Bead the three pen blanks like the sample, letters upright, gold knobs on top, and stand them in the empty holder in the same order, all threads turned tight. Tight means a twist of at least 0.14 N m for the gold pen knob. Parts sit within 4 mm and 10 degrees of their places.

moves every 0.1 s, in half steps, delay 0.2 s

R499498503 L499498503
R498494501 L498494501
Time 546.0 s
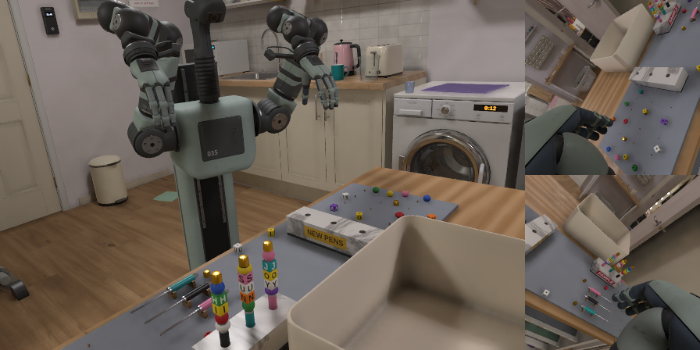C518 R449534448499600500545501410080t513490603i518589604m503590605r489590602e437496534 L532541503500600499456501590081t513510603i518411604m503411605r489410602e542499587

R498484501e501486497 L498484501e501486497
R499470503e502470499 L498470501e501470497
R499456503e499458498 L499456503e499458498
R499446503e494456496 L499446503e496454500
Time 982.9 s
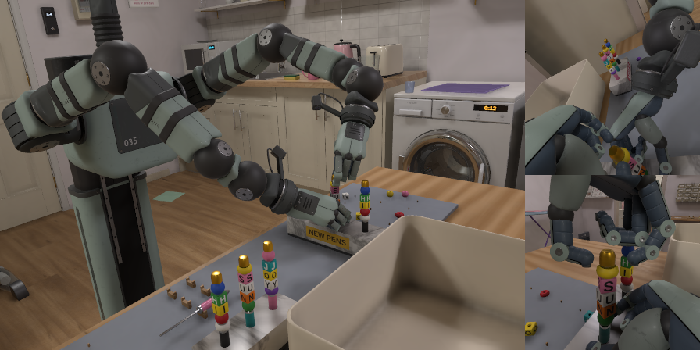C518 R529586431546567558579500438018t513518604i513561605m505537562r492534555e437507430 L529567429475597505519500598016t514481591i514441592m505463562r492466556e508504507

R482486480 L495498504499444498500t500498499i500502499r500500499
R489488490 L498498505500440500500t500495498i500505498m500500498r500500499
R495496498 L498498505500440500500t500501500i500501500m500500501r500501500
L497498504499440498500t500498499i500503499m499500500
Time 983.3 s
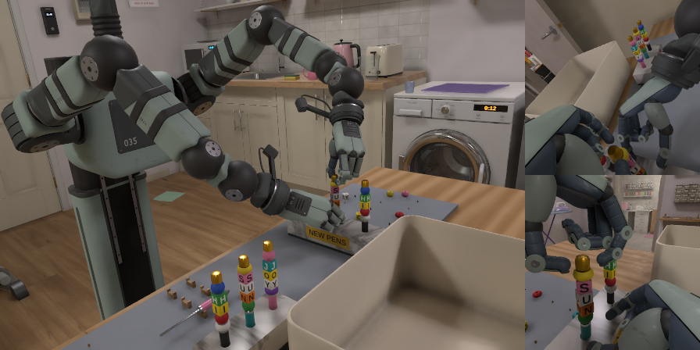C518 R525584426546567558579500438018t513518604i513561605m505537562r492534555e435505427 L529567430475597495482500598012t514478590i514443591m506463562r492466555e504493511

L497498504501440497500t500502501i500497501m500500501r500500501
L495498504502440499500
L495498504500440500500
L497498504500440500500
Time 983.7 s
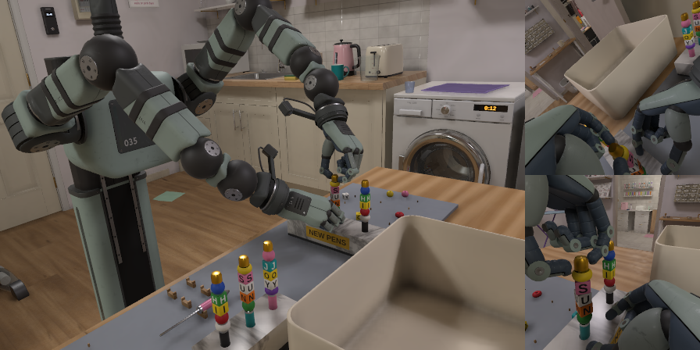C518 R525584426546567558579500438018t513518604i513561605m505537562r492534555e434505427 L530566430479597485441500581010t514477590i515445591m505463562r492467555e496484512

L496498502502440499500
L495498503502440499500
L495498503499440498500
L497498504499438498500
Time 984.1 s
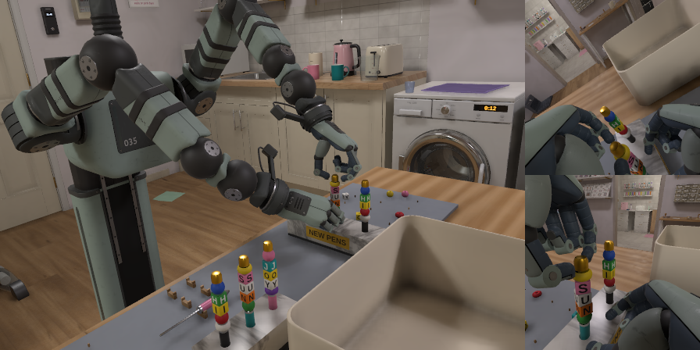C518 R525584426546567558579500438018t513518604i513561605m505537562r492534555e434505427 L529566430487597477412500548012t514478590i515443591m505463562r492466555e487480507

R498498501 L497498504500440500500
L496498502500442500500
L496498502502444499500
L496498502502454499500
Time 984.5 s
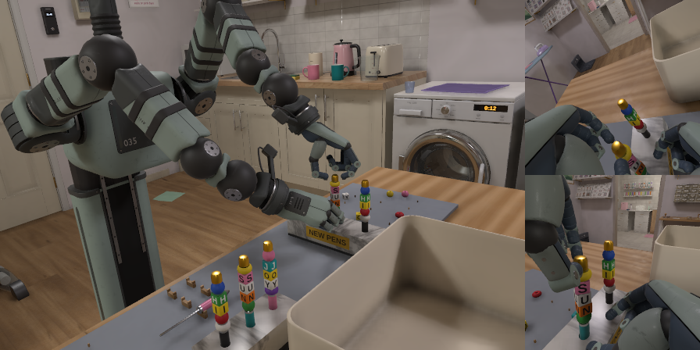C518 R525584426546567558579500438018t513518604i513561605m505537562r492534555e434505427 L529566431498596474400500505012t514478590i515443591m505463562r492466555e479481498

L496498502500468500500
L497500504499484498500
hold
L499498503
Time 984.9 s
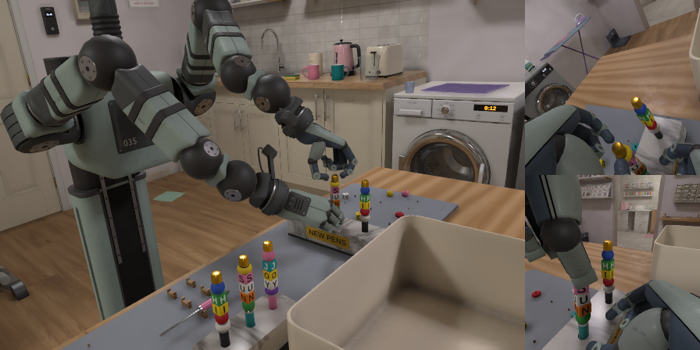C518 R525584426546567558579500438018t513518604i513561605m505537562r492534555e434505427 L529566431506597475403500475012t514478590i515443591m505463562r492466555e474485491

L498498501500500500500
hold
R499500503
R507506514 L499498503
R516512523
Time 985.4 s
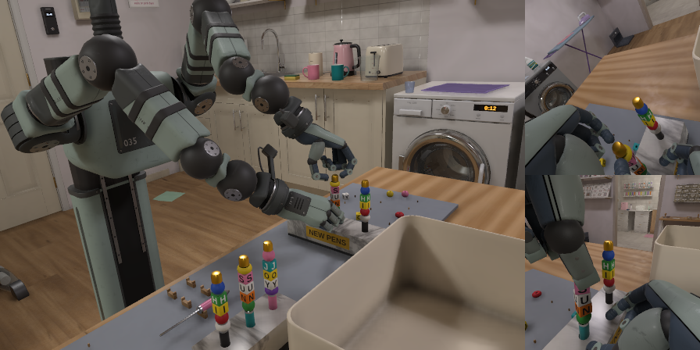C518 R525584426546567558579500438018t513518604i513561605m505537562r492534555e434505427 L529566431507597475403500475012t514478590i515443591m505463562r492466555e473486490

R517510525
R514502520500500500500
R506500513
hold
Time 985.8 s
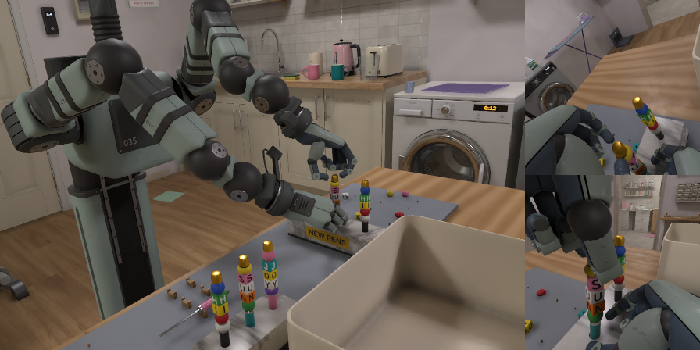C518 R527586430546567559579500438018t513518604i513561605m505537562r492534555e436507429 L529566431507597475403500475012t514478590i515443591m505463562r492466555e473486490

hold
R498498501i500499500
Rt500504500i500496500
hold
Ri500496500
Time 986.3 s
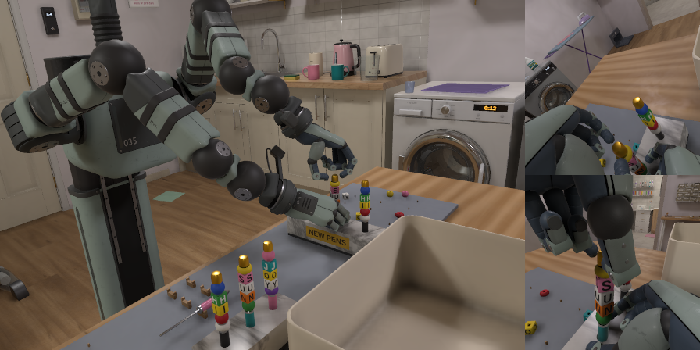C518 R528586431546567558579500438018t513518604i513561605m505537562r492534555e437507430 L529566431507597475403500475012t514478590i515443591m505463562r492466555e473486490

Rt500503500i500496500
Rt500503500i500496500
Ri500496500
Rt499503500i500496500
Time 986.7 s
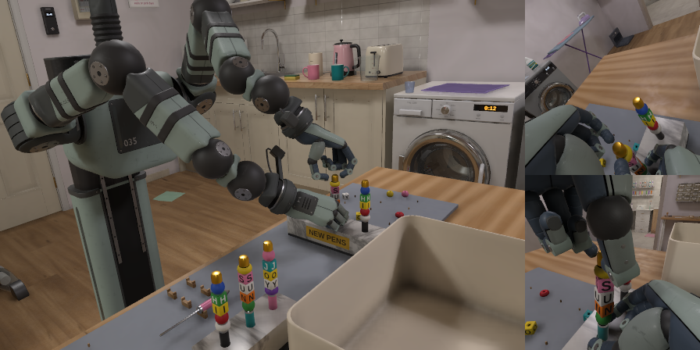C518 R529586431546567558579500438012t513522604i513556605m505537562r492534555e437507430 L529566431507597475403500475012t514478590i515443591m505463562r492466555e473486490

Rt499503500i500496500
Rt500503500i501495500
Rt500503500i500495500
Rt500503500i500495500
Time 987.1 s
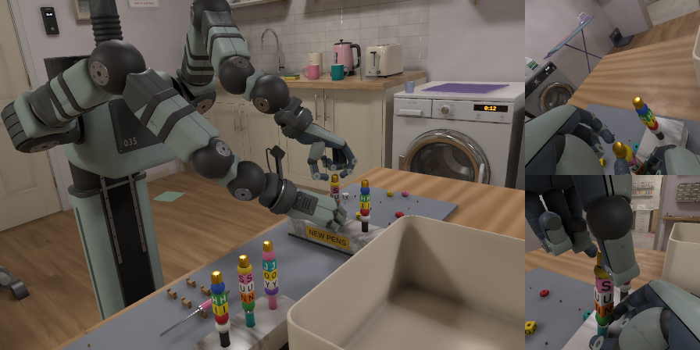C518 R529586431546567558579500438006t512525604i513552605m505537562r492534555e437507430 L529566431507597475403500475012t514478590i515443591m505463562r492466555e473486490

Rt500499500i500499500
Rt501504499i501495498m500500499
Rt501509497i502491496m500500497r500500498
Rt501510497
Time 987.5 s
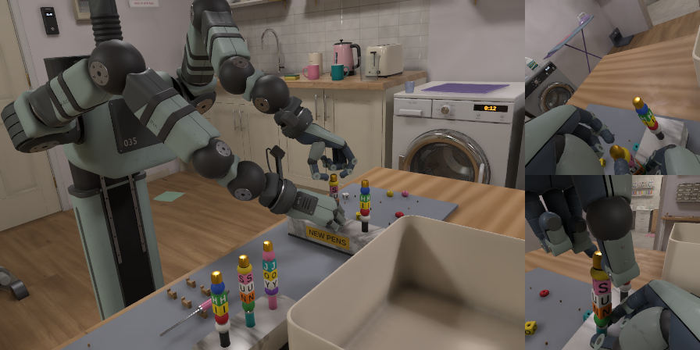C518 R529586431546567558579500438003t512526604i513549606m505537562r492534555e437507430 L529566431507597475403500475012t514478590i515443591m505463562r492466555e473486490

Rt501510497i501491497m500500497r500500497
Rm500500497
Rr500500498
Rm500500497r500500498
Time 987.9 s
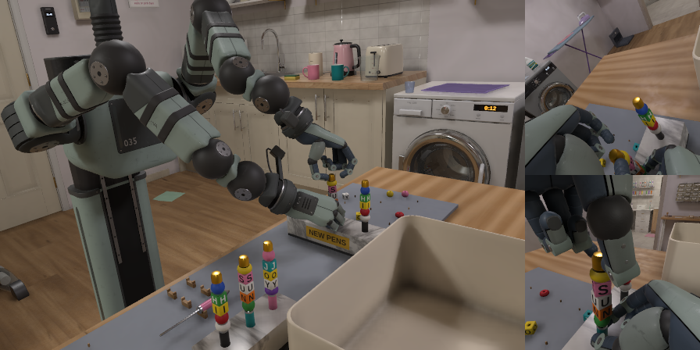C518 R529586431546567558579500438002t513527604i514547605m505537559r492534553e437507430 L529566431507597475403500475012t514478590i515443591m505463562r492466555e473486490

hold
Rm500500497r500500498
R499498503
R501498502m500500498r500501498
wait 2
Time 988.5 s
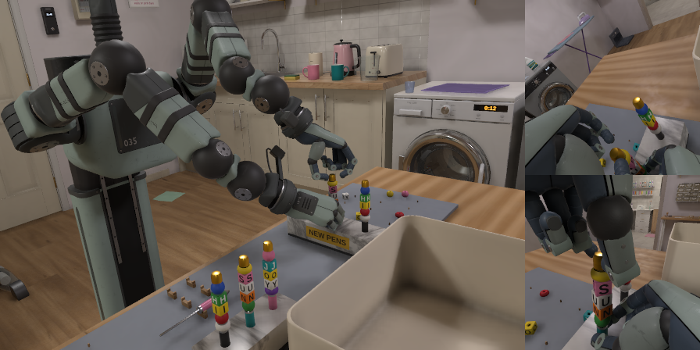C518 R529586431546567558579500438002t513527604i513547605m506537555r492534550e437507430 L529566431507597475403500475012t514478590i515443591m505463562r492466555e473486490

Rt501508498i501493497m500501499r500501498
Rt501505499i501496499r500501499
Rt501504499i501497499m500500501r500501500
Rm500499502r500500502 L502502504
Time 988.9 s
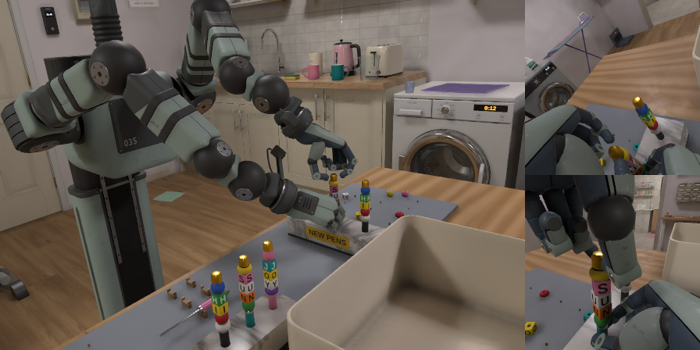C518 R529586431546567558579500438002t512527604i513547605m506537554r492535548e437507430 L529566431507597475403500475012t514478590i515443591m505463562r492466555e473486490

Rm500499503 Lt500499500i499501500
Rt500504499r500499502 L502502504t500495500i500504500
hold
Li500504500
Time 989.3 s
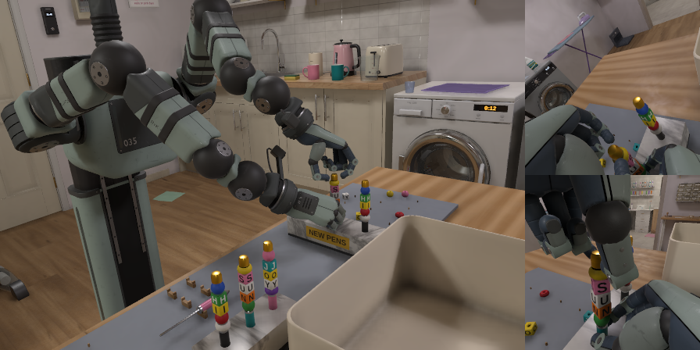C518 R529586431546567558579500438003t513527604i514548605m506537555r492535549e437507430 L530567431507597475403500475012t514478590i515443591m505463562r492466555e473486490

Li500504500
Li500504500
Lt500499500i500504500
Lt500498500i500504500
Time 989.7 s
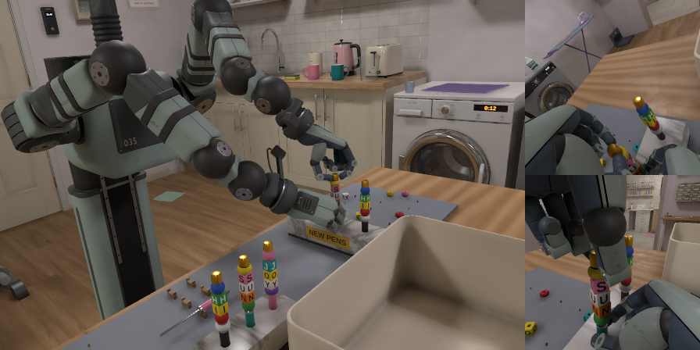C518 R529586431546567558579500438002t513527604i514548605m506537556r492535550e437507430 L530567431507597475403500475005t514473590i515447591m505463562r492466555e473486490

Lt500500499i500501499
Lt501497498i501504498m500500499r500500498
Lt501493496i501507496m500500497
Lt501492496i501508496r500500497
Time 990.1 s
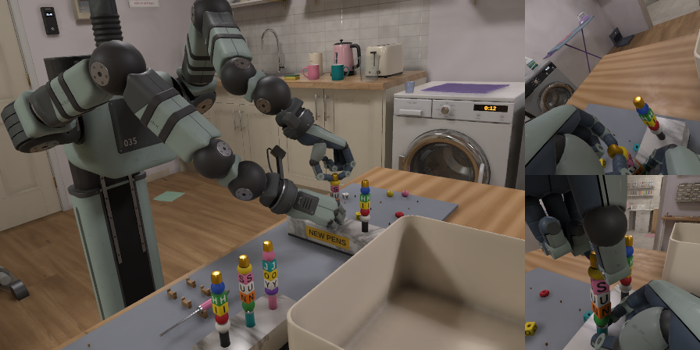C518 R529586431546567558579500438002t513527604i514548605m506537556r492535550e437507430 L530567431507597475403500475003t514473591i515450592m505463562r492466555e473486490

Lt501491496i502509496m500500497
Lm500500497r500500498
L498498501501502502500r500500498
L498498501501520502500t501491496m500500497r500500498
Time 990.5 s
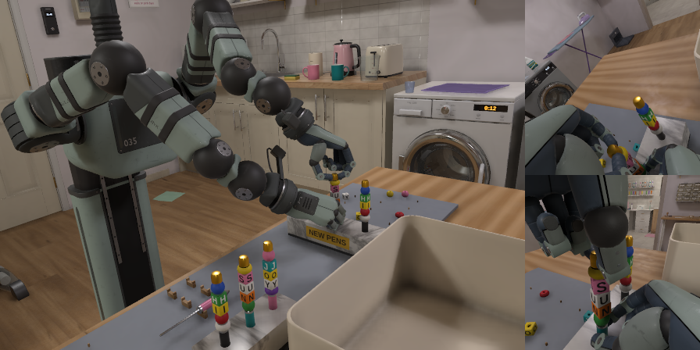C518 R529586431546567558579500438002t513527604i514548605m506537556r492535550e437507430 L530567431507597475403500475002t515472590i515451591m506463559r492466553e473486490

R499498503 L501498502500544500500r500500498
L501496502498566501500
L501498502498580501500m500500498r500499498
Rt501505499i500496499 L500498500498588501500
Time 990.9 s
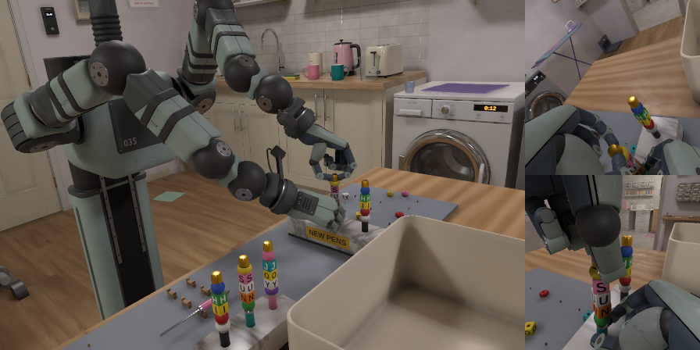C518 R529586431546567559579500438003t513527604i514548605m506537556r492535550e437507430 L530567431503597475401500490002t515472590i517452591m506463556r492466550e476484493

L500498500499590503500
Ri500495499 L499498498499590503500m500499499r500499498
L499498498498588501500
Rt500504499i501496499 L499498498500590500500
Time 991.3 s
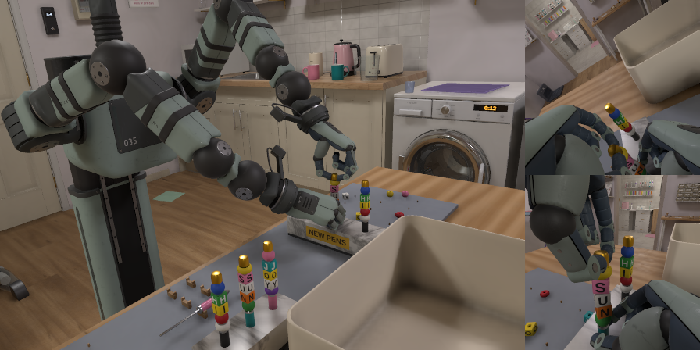C518 R529586431546567558579500438002t513527604i514548605m506537556r492535550e437507430 L530567431487597478413500550002t515472590i517452591m506463554r492465549e487480507

L496498497500590500500
Rt499504499 L496498497498590501500
L495498498499586503500
L496500500500574500500
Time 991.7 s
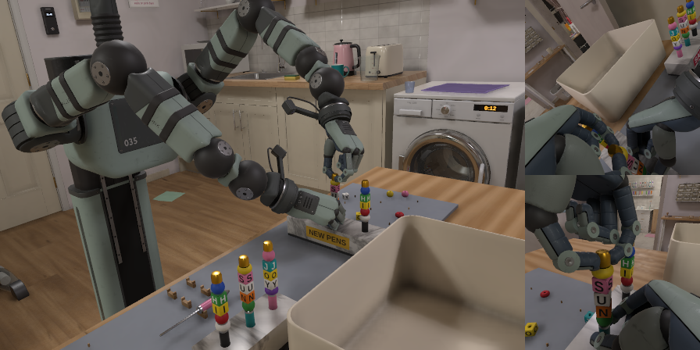C518 R529586432546567558579500438002t514528604i514547606m506537556r492535550e437507430 L530567430476597490461500592002t515472590i517452592m506462553r492464547e499487512

L496500500500556500500t501493497i500507496r500499500
L496500500500532500500t500498499i500502499r500499500
Lt500501500i501500500r500501500
Li501499500r500501500
